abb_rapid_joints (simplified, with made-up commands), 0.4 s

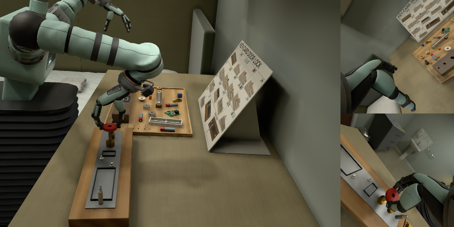R joints 130 100 -130 87 -125 147 -58, 372 -533 933, 0 3 -100, -100 0 0, 31, tips 13 17 105, 20 61 105, 5 60 106. L joints 135 78 -76 140 129 -106 126, 383 131 1068, 0 0 -100, -100 0 0, 81, tips 13 10 103, 18 -89 104, 3 -90 105. Torso joints 153. Base. Camera 411 -1320 1327, 14 90 -41, 99 -13 5
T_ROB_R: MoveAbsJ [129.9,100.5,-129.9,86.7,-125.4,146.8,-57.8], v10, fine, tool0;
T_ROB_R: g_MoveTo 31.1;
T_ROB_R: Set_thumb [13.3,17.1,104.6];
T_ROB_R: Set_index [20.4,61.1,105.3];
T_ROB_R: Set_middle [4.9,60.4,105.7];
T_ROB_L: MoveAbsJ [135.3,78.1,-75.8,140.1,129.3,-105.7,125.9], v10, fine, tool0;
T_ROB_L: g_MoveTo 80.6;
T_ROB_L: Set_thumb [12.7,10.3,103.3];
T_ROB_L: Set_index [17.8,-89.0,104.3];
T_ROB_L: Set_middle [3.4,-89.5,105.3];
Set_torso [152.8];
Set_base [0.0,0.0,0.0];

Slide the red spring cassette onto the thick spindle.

T_ROB_R: MoveAbsJ [128.9,100.5,-129.4,87.0,-124.5,145.7,-56.8], v10, fine, tool0;
T_ROB_R: g_MoveTo 16.5;
T_ROB_R: Set_thumb [15.2,35.5,100.4];
T_ROB_R: Set_index [19.3,52.5,103.4];
T_ROB_R: Set_middle [4.8,51.9,103.3];
Set_base [0.0,-0.1,0.0];
